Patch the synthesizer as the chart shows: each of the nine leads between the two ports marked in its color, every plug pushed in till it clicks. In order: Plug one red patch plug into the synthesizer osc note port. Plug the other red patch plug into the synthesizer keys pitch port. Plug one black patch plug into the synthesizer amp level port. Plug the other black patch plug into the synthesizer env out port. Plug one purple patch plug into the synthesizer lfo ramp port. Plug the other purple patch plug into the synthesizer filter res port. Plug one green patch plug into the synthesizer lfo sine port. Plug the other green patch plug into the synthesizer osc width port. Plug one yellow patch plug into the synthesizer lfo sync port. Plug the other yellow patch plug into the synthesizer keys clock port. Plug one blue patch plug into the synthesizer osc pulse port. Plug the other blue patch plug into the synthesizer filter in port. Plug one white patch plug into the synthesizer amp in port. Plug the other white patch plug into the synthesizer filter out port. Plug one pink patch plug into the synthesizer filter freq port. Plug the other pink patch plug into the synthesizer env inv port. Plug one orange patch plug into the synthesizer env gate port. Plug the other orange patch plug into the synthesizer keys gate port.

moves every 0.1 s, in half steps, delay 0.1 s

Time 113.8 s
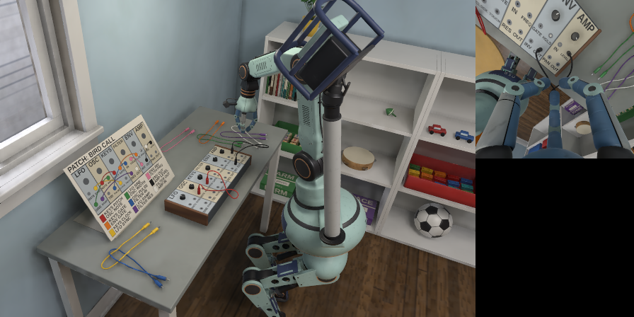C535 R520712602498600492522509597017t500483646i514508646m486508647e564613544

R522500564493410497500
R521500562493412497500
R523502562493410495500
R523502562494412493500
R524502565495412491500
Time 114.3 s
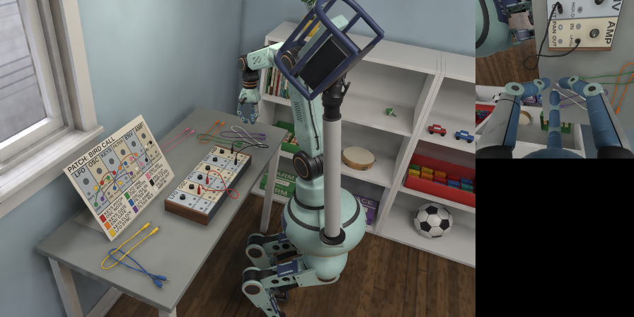C535 R528711621511598486436517575017t500483646i514508646m486508647e557617558

R526500570498412490500
R529500583500412491500
R534502591500418491500
R540510603501444494500
R542520608502474496500
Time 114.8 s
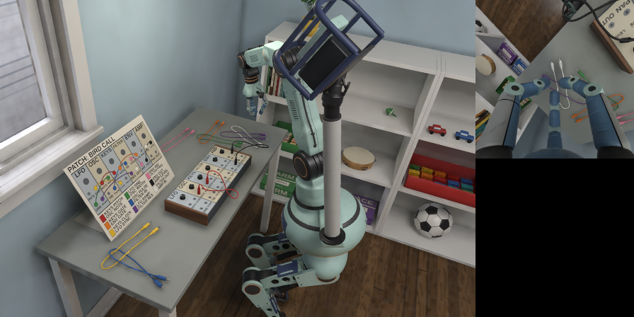C535 R536711643525597498403525505017t500483646i514508646m486508647e553621569

R537550599
R530578581503498499500
R519594552
R509596528
R505580513
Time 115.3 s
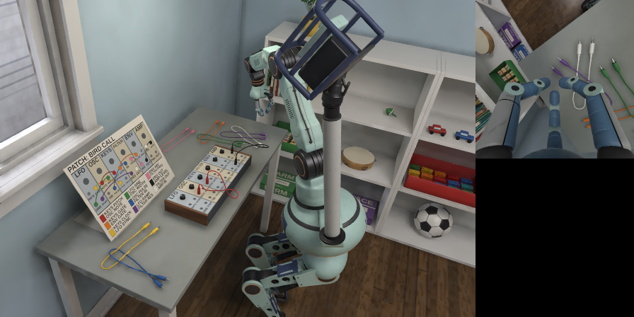C535 R545727666527596500404527493017t500483646i514508646m486508647e551632589

R504564506
R501542503
R499526502
R499512502
hold
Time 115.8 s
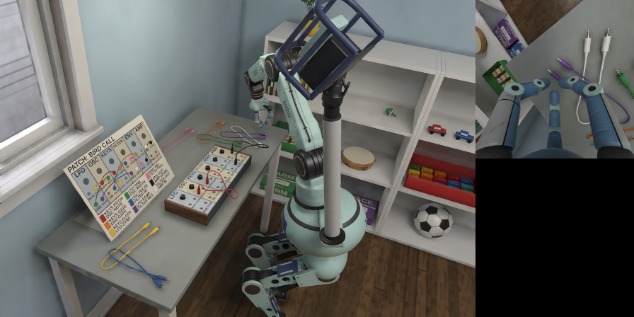C535 R546742668527596501404527494017t500483646i514508646m486508647e549637595

hold
hold
R504516486500502500500
R505532474
R504542471500504500500
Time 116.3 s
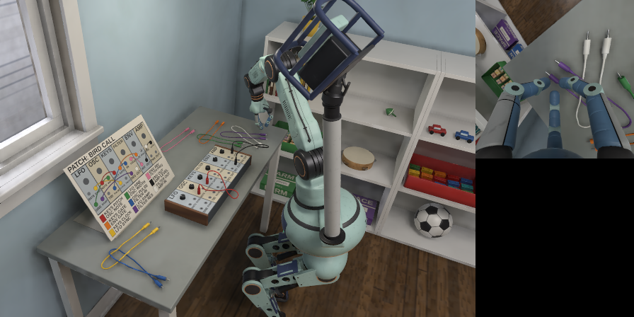C535 R546744667527596501404527494017t500483646i514508646m486508647e548637595

R502548475
R501548483
R501538492
R502528496
R500516500
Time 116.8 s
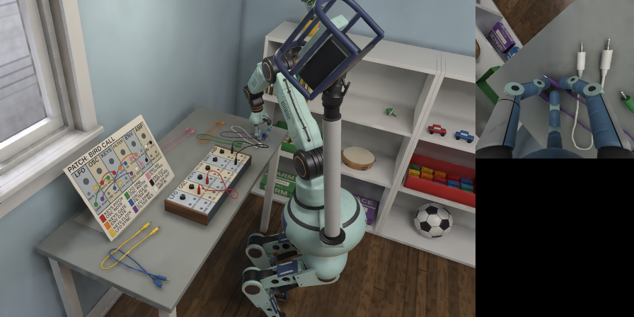C535 R547756661527596501404527496017t500483646i514508646m486508647e547639597

R500508500
hold
Rt500500501
hold
hold
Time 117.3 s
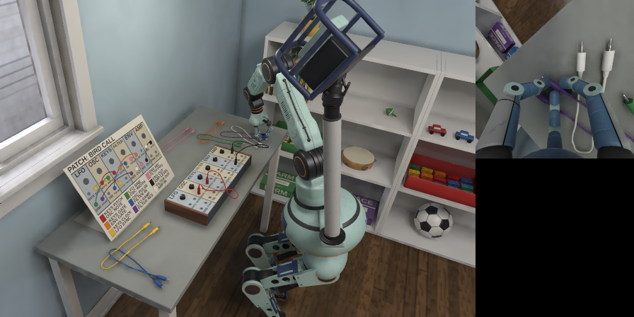C535 R547757661527596501404527496017t500483646i514508646m486508647e546640597

R502504501t500499501
R506504501
R506504501499502502500
R506504501
hold
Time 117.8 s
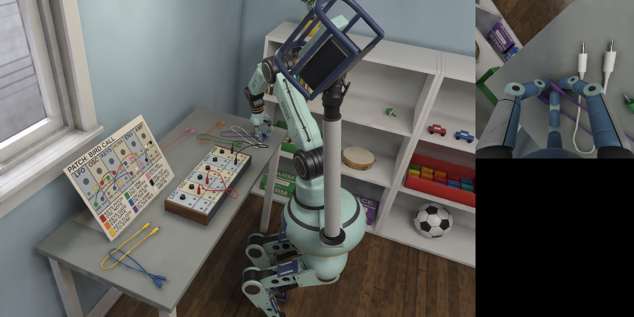C535 R548757661527596501404527496017t500484646i514508646m486508647e547640597

hold
hold
Rt500498501
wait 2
Ri487492495m514492495
hold
Ri486492494m515492493
Ri484493492m518492489
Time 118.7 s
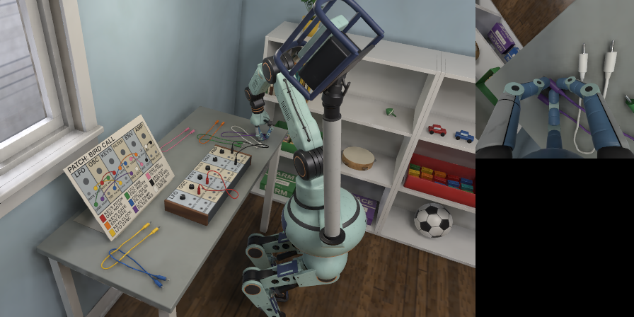C535 R548757661527596501404527497012t500482647i512504646m489504647e547640597

Rt500501500m518494490
Ri484495492
hold
Rm517495491
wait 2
R502484501
R499458502
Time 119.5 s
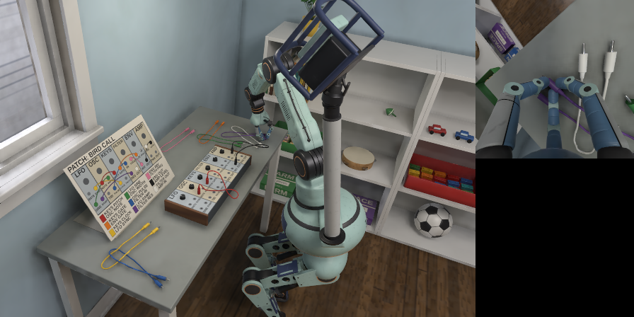C535 R548757661527596501404527497012t500481647i511503646m489504647e547640597

R487430505
R474410510
R461400514
R453390517
R451382518500498500500
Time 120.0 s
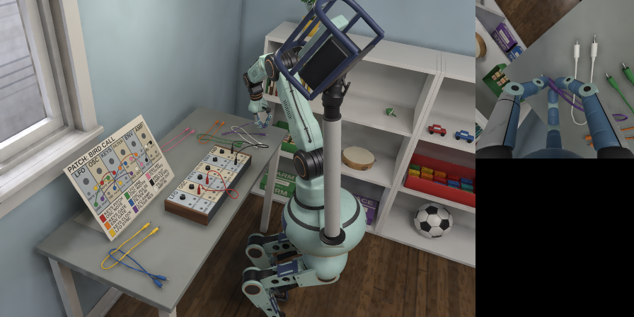C535 R543738663526596501404526497012t500481648i511503646m489503646e548634591

R453386517501498503500
R456382516
R460380515502500505500
R464378513504498511500
R472378509505498513500
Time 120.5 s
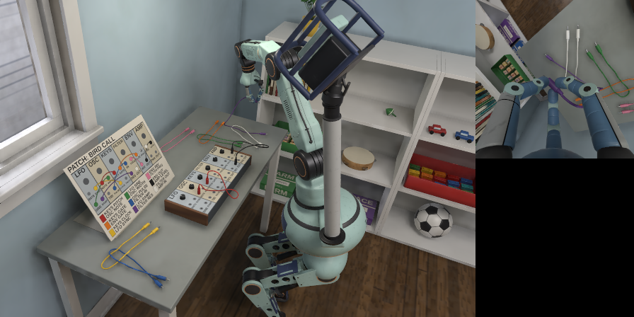C535 R531706668524597502403524496012t500481648i511503646m489503646e548632587

R478378506506498516500
R483376504507498518500
R489376500510498522500
R493376495510498522500
R497384492510498522500
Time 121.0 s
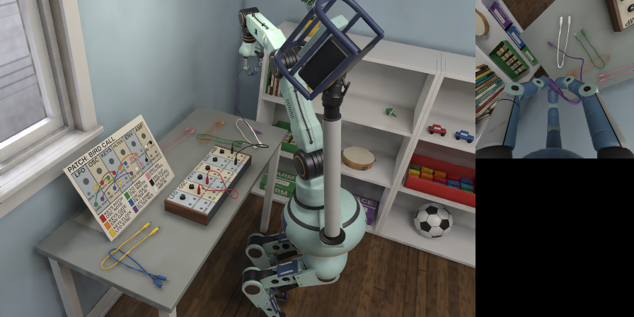C535 R524672669508599510401509495012t500481648i511503646m489503646e552629585

R501400494509498519500
R503420493506498516500
R502440495504498511500
R502460496501498507500
R501474498500500504500
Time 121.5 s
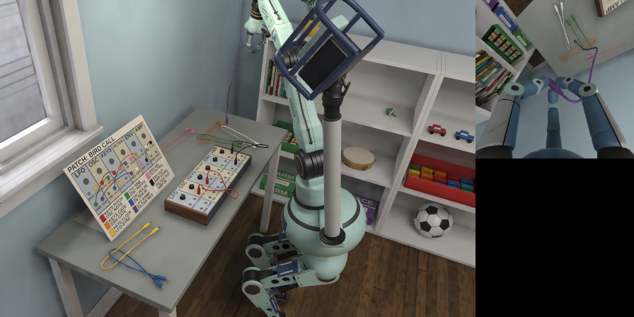C535 R524647667493598518400494493012t500481648i511503646m489503646e556628586

R500486500
R500492500
hold
R500500500
hold
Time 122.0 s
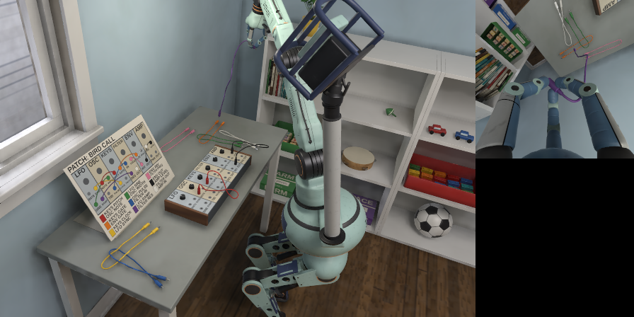C535 R524643667491598518401492493012t500481648i511503646m489503646e556629589

hold
hold
hold
hold
hold
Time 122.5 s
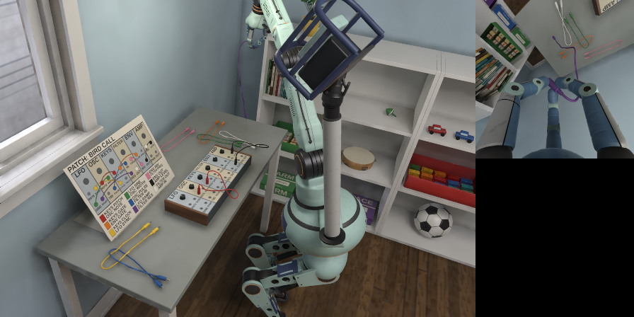C535 R524643667491598518401492493012t500481648i511503646m489503646e556629589

hold
hold
hold
hold
hold
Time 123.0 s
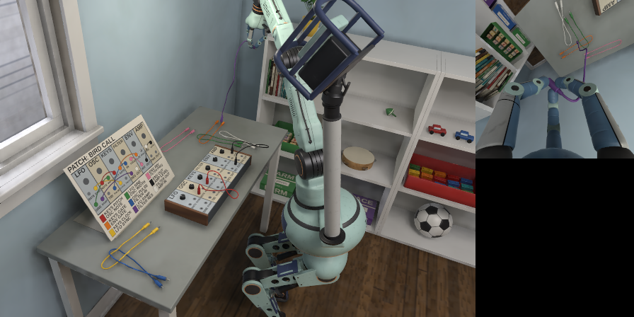C535 R524643667491598518401492493012t500481648i511503646m489503646e556629589

hold
hold
hold
hold
hold
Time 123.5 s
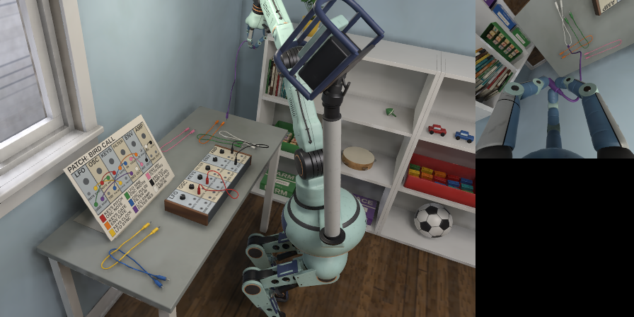C535 R524643667491598518401492493012t500481648i511503646m489503646e556629589

hold
hold
hold
hold
hold
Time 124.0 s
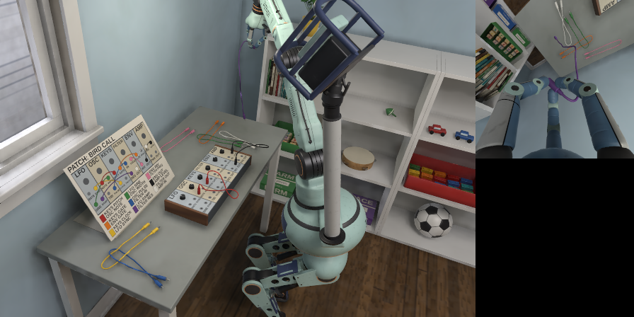C535 R524643667491598518401492493012t500481648i511503646m489503646e556629589

hold
hold
hold
hold
hold
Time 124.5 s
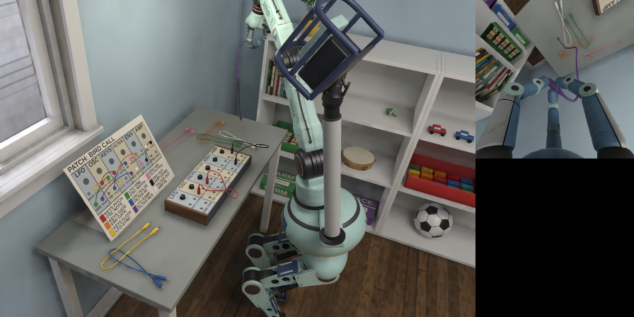C535 R524643667491598518401492493012t500481648i511503646m489503646e556629589

hold
hold
hold
hold
hold
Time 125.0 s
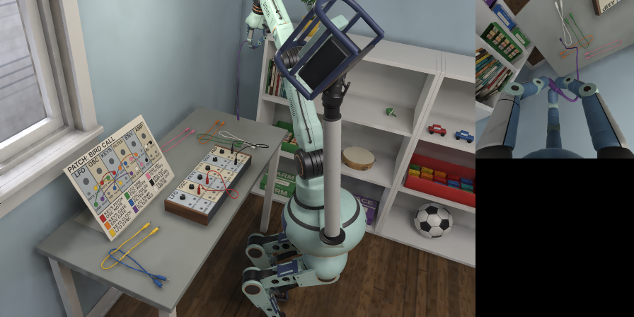C535 R524643667491598518401492493012t500481648i511502646m489503646e556629589

hold
hold
hold
hold
hold
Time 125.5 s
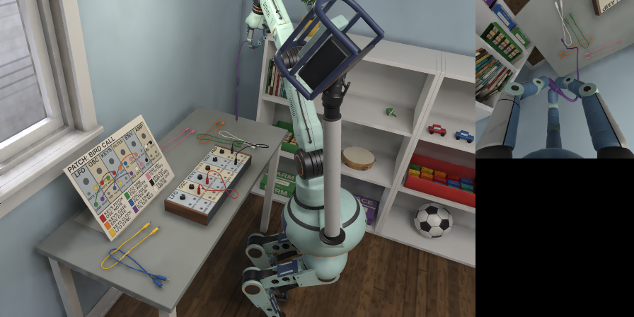C535 R524643667491598518401492493012t500481648i511502646m489503646e556629589

hold
hold
hold
hold
hold
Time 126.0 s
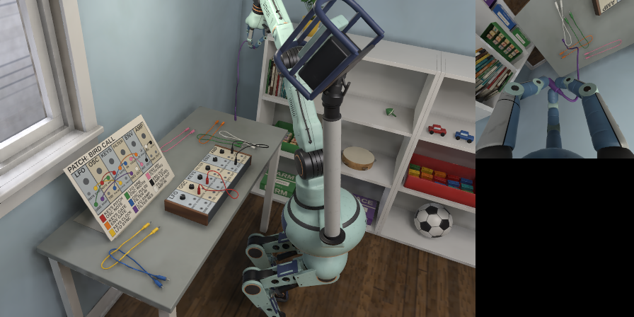C535 R524643667491598518401492493012t500481648i511502646m489503646e556629589

hold
hold
hold
hold
hold
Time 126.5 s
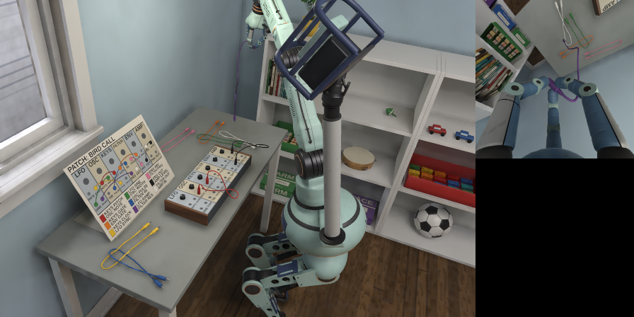C535 R524643667491598518401492493012t500481648i511502646m489503646e556629589

hold
hold
hold
hold
hold
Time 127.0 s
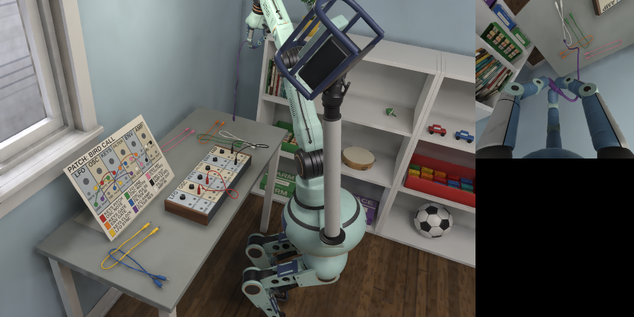C535 R524643667491598518401492493012t500481648i511502646m489503646e556629589

hold
hold
hold
hold
hold
hold
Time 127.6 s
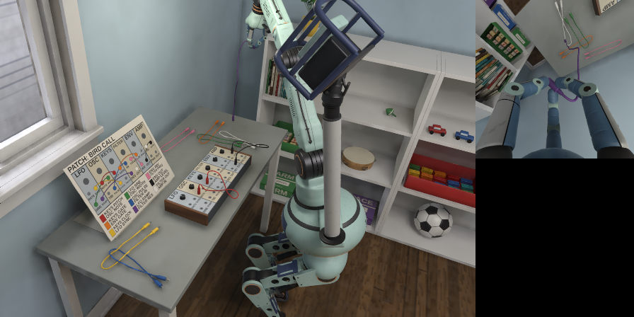C535 R524643667491598518401492493012t500481648i511502646m489503646e556629589

hold
hold
hold
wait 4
R495498491502498501500
R490496483
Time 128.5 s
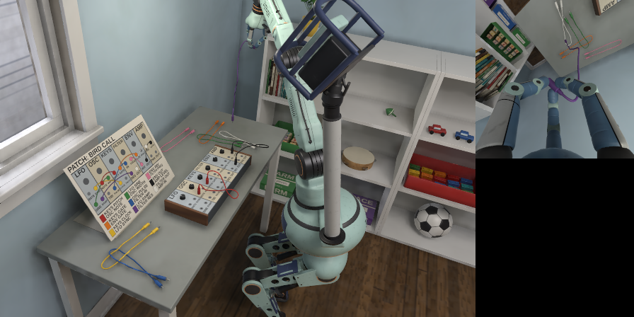C535 R524643667491598518401492493012t500481648i511502646m489503646e556629589

R484492471500496500500
R478492466500494500500
R474490460500492500500
R473488453500490500500
R467486446500488500500
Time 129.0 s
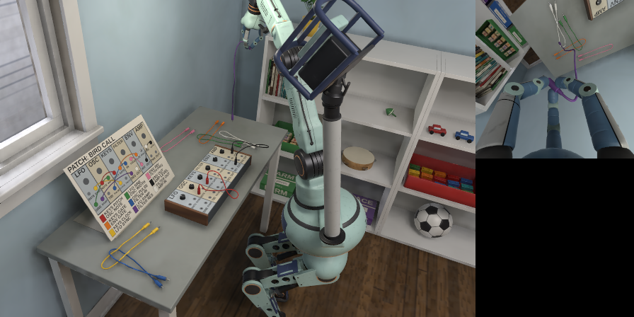C535 R518640658490598518401492488012t500481648i511502646m489503646e555625581

R462484437499486502500
R456484426499484502500
R452482416500482500500
R450482410500480500500
R447482407499478502500
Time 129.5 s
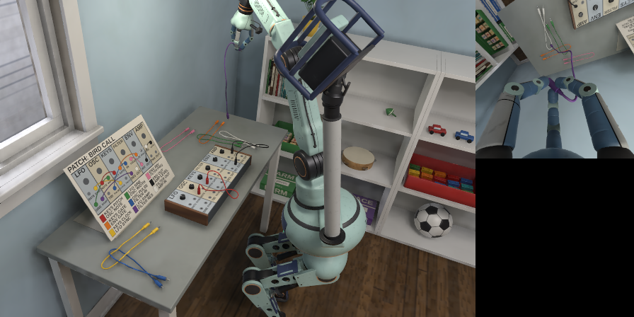C535 R506636639487598517404492473012t500481648i511502646m489503646e555620567

R448482405499476502500
R450482404499474502500
R451484402501474503500
R455486404501474503500
R456488402500472504500
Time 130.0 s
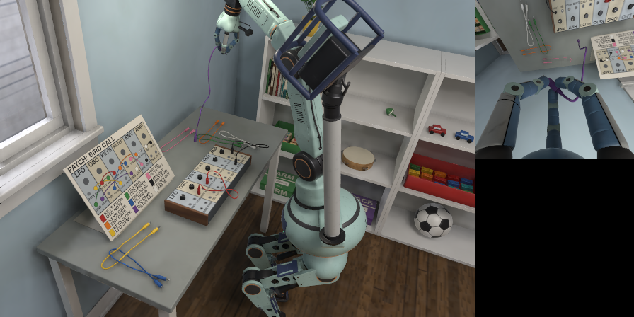C535 R492632613482597514413491452012t500481648i511502646m489503646e556616554

R457490403500470504500
R457490398500470504500
R458492401499472506500
R459494399499470506500
R460494397500468509500
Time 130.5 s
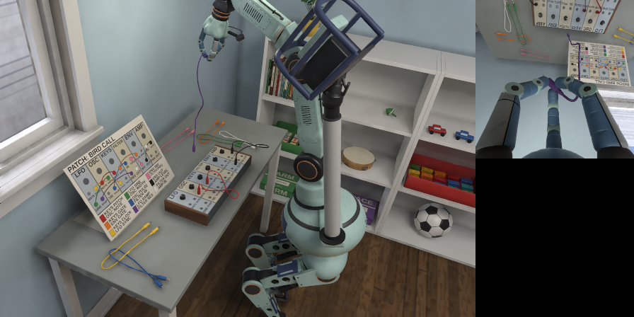C535 R480629585475596510429489430012t500481648i511502646m489503646e561614545

R462494398500470509500
R463496399499470508500
R462496396498470510500
R462496396499470513500
R464498397499472513500
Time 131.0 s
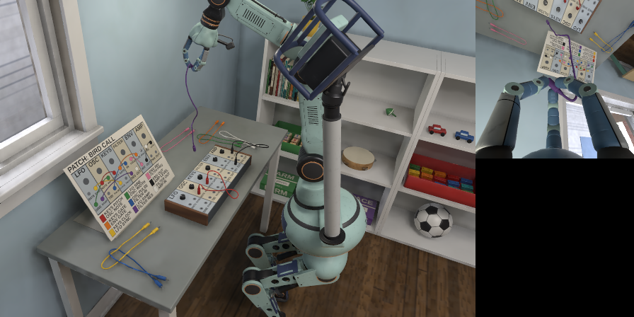C535 R469628557466594503452486413012t500481648i511502646m489503646e564613543

R463498394497472512500
R463500399497472512500
R463500399497472512500
R464500397497474512500
R464500397494476513500
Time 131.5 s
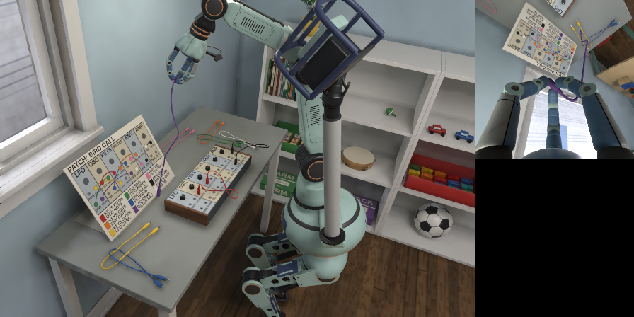C535 R459627529457590493478482404012t500481648i511502646m489503646e562614543

R465500400494478513500
R467500405495480511500
R469500412496482509500
R471502422496484509500
R476502430496486509500
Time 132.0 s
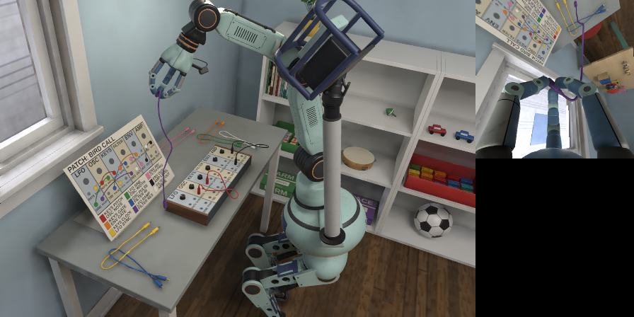C535 R451627505451586483497479402012t500481648i512502646m489503646e554616539

R480500437495488507500
R480500445495490507500
R482500455498492505500
R487500464498494504500
R491500472497496503500
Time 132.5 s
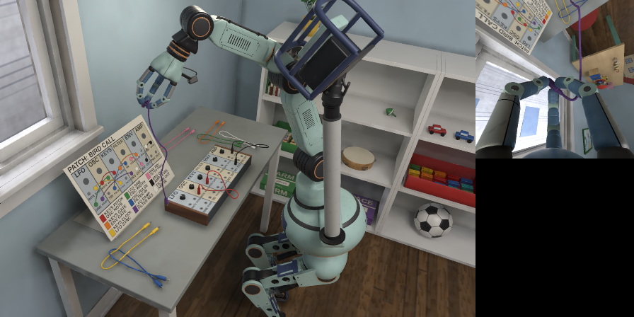C535 R445627488448582475509476403012t500481648i512502646m489503646e547619533

R495500481
R496500489499498502500
R496500494
hold
R501500498
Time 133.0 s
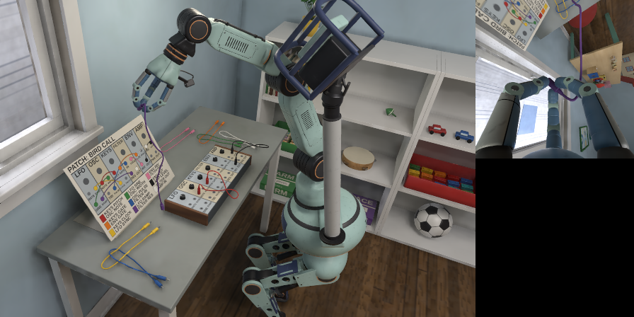C535 R444627484448581474511475404012t500481648i512502646m489503646e545620531

hold
R500500500
hold
hold
hold
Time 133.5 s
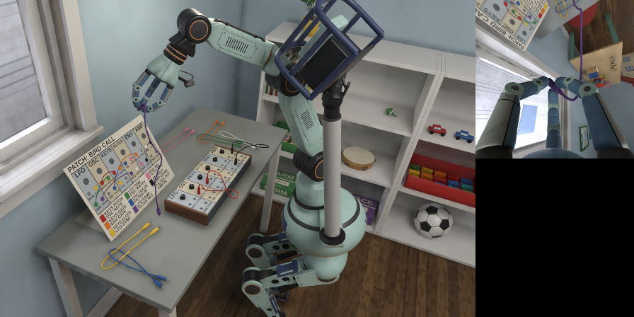C535 R444627484447581473511475404012t500481648i512502646m489503646e545620531

hold
hold
hold
hold
hold
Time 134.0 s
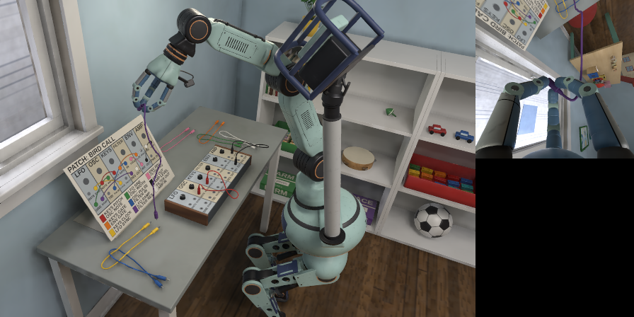C535 R444627484448581473511475404012t500481648i512502646m489503646e545620531

hold
hold
hold
hold
hold
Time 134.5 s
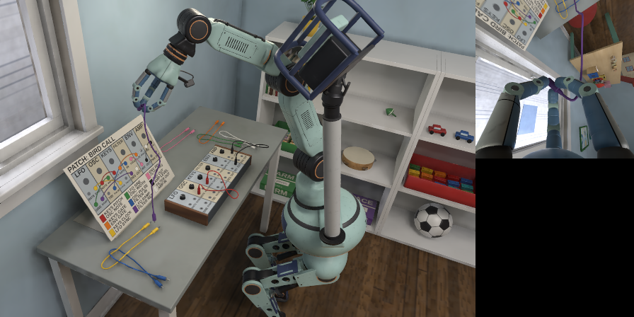C535 R444627484448581473511475404012t500481648i512502646m489503646e545620531

hold
hold
hold
hold
hold
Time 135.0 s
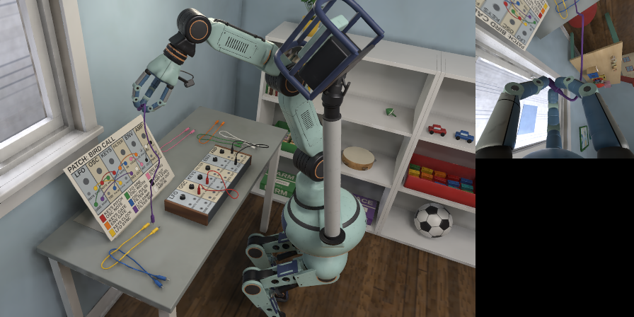C535 R444627484448581473511475404012t500481648i512502646m489503646e545620531

hold
R500520500
R500546500
R500572500
R500590500
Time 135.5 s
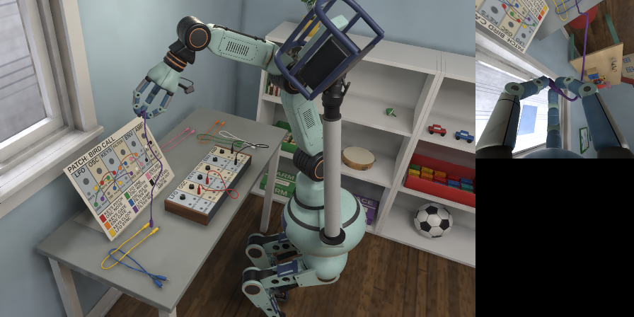C535 R444632484448581473511475404012t500481648i512502646m489503646e548619533

R500604500499498497500
R502612501496498494500
R499612502494498489500
R501614503493496486500
R505616509490494483500
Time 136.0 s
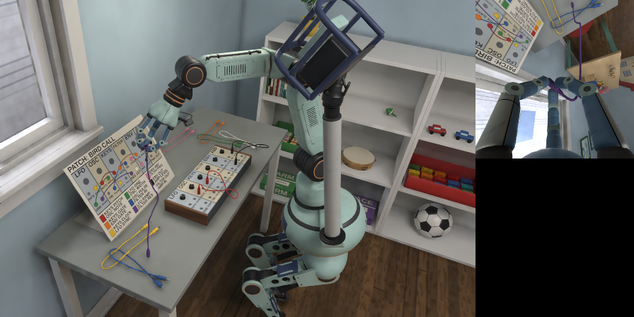C535 R444664484453583470511471405012t500481648i512502646m489503646e553617537

R514608517487494479500
R531598533487494479500
R549586548485494478500
R563566560486494477500
R572554571487494475500
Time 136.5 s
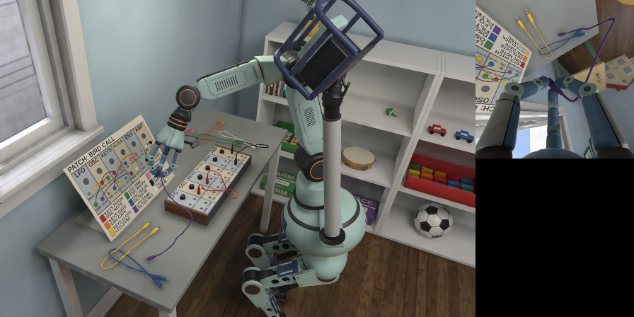C535 R451689490468585458510459409012t500481648i512502646m489503646e552617539

R575544572486492477500
R576544575484492476500
R575546574486494477500
R570552570488494477500
R566568564488492477500
